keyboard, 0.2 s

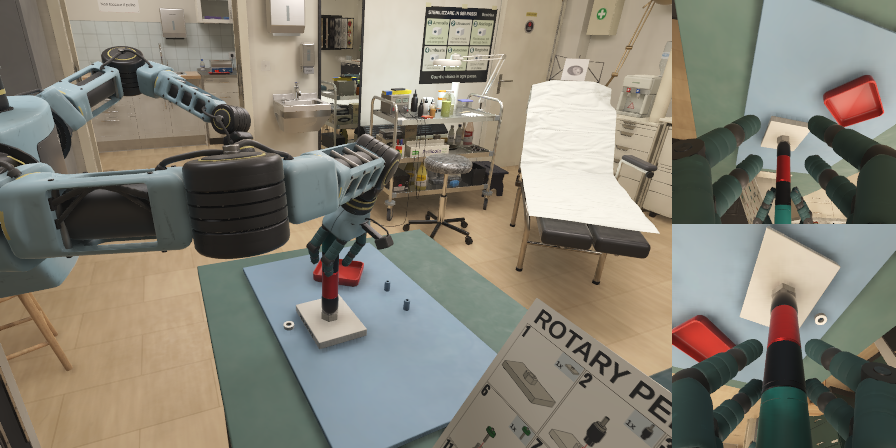R -2 386 693, -28 93 25, -65 0 -76, 32, tips 19 -24 131, 19 24 131, -19 24 131, -19 -24 131. L -161 373 873, 32 87 -38, 75 1 66, 36, tips 19 26 131, 19 -26 131, -19 -26 131, -19 26 131. Base. Camera 1407, 1 41 91, 100 -2 0

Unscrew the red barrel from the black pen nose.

R> a1 r1 w1 k5 l6 x1
